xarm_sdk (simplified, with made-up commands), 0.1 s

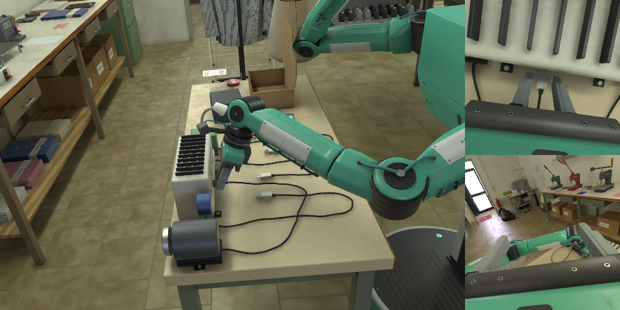R 439 -79 467, 58 81 -7, 81 -59 -6, 110. L 780 86 58, 39 -4 -92, -9 -100 0, 31. Camera 794 975 683, -5 -85 -53, -99 11 -8
right.set_servo_cartesian([439.4, -78.6, 467.5, -140.1, -84.7, 14.1])
right.set_gripper_position(850)
left.set_servo_cartesian([779.6, 85.7, 58.0, 179.8, -23.3, -4.9])
left.set_gripper_position(239)

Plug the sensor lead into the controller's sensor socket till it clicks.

right.set_servo_cartesian([439.8, -78.6, 467.3, -140.4, -84.7, 14.4])
left.set_servo_cartesian([776.9, 85.9, 59.9, 179.8, -23.1, -4.9])
